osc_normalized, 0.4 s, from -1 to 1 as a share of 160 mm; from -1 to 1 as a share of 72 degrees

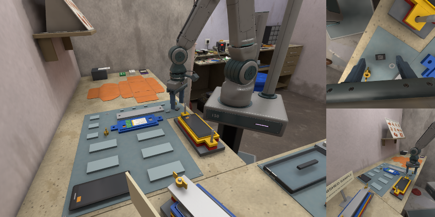R 257 -235 33, 0 0 -100, 99 -12 0, 66. Base. Camera 879 37 371, -77 -43 -47, -47 88 -4

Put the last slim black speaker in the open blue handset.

[-0.004, 0.000, -0.025, 0.000, 0.000, 0.000, -0.20, 0.000, 0.000, 0.000]
